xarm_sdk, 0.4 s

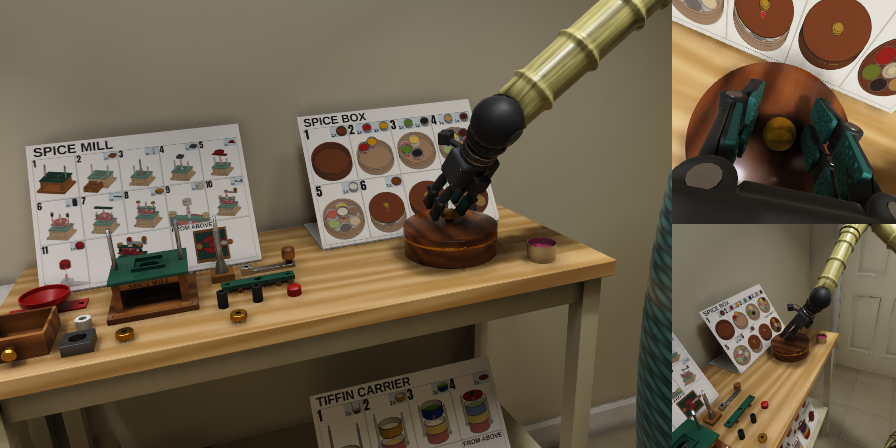R 717 -262 99, 63 -15 -76, -25 -97 -1, 49. Camera -13 548 426, 77 -56 -31, -61 -79 -7
arm.set_servo_cartesian([717.0, -262.1, 98.8, -179.1, -40.2, -15.2])
arm.set_gripper_position(371)

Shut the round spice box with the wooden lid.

arm.set_servo_cartesian([710.3, -260.9, 121.3, -179.1, -40.2, -15.2])
arm.set_gripper_position(530)
